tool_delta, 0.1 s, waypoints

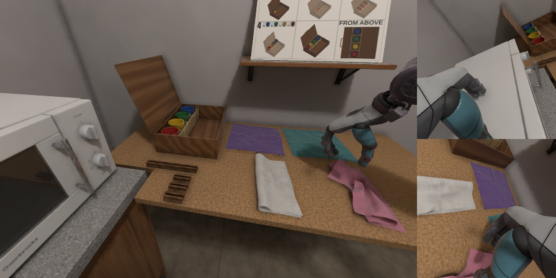R 425 312 409, 29 95 -12, -43 24 87, 60, tips 21 18 153, 30 98 155, 6 98 155. L -486 113 153, 0 100 0, 20 0 -98, 119, tips 21 14 152, 30 -130 154, 6 -130 154. Base. Head -12 31. Camera 1326, 0 52 85, 100 0 0

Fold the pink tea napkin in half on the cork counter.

R488488506498503520499t500500500i500500500m500500500 L500500500 B501500500 E503504
